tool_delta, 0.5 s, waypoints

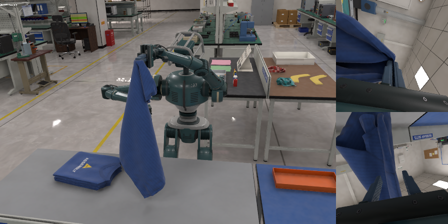R -158 697 1456, 27 18 -95, 96 -1 27, 50. L -151 318 1307, -35 -3 -93, 2 -100 3, 2. Base. Camera 1875, -2 41 91, 100 4 0

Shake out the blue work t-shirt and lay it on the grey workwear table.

R494499521508497500500 L500500500500500500498 B500500500
